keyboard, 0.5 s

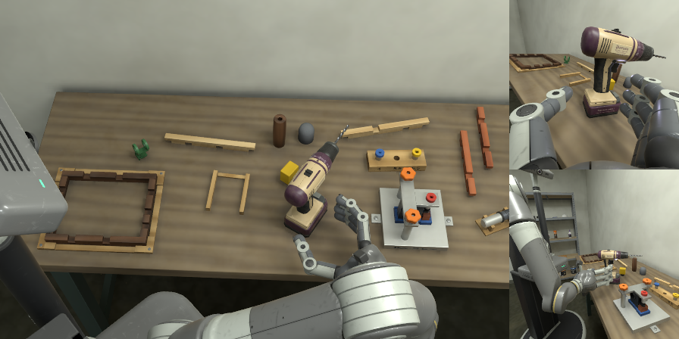R 131 1188 672, -60 6 80, 79 -13 60, 90, tips 0 -50 176, 30 70 178, 0 63 178, -30 62 178. Base. Camera 1282, -1 82 57, 100 1 0

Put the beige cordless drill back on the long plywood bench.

> d25 r39 s22 k1 q16 l19
